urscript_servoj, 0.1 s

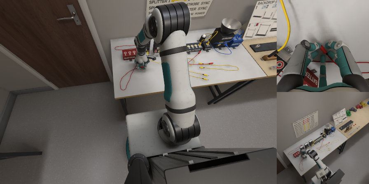R joints -6 41 99 -6 40 -87, 609 43 781, 1 -6 -100, -12 99 -6, 31, tips 0 -23 147, 22 -7 147, 14 20 147, -14 19 147, -23 -7 147. Torso joints 614. Base. Camera 5 177 1539, 44 -7 -90, -17 -99 0
servoj([-0.1055, 0.7186, 1.7331, -0.0965, 0.6909, -1.5155])
rq_move(205)
set_thumb([0.000, -0.023, 0.147])
set_index([0.022, -0.007, 0.147])
set_middle([0.014, 0.020, 0.147])
set_ring([-0.014, 0.019, 0.147])
set_little([-0.023, -0.007, 0.147])
set_torso([0.614])
set_base([0.000, 0.000, 0.0000])

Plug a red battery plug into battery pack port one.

servoj([-0.1024, 0.7280, 1.7312, -0.0977, 0.6826, -1.5171])
rq_move(211)
set_thumb([0.000, -0.021, 0.147])
set_index([0.020, -0.007, 0.147])
set_middle([0.013, 0.018, 0.147])
set_ring([-0.013, 0.017, 0.147])
set_little([-0.021, -0.007, 0.147])
set_base([0.000, 0.000, -0.0001])
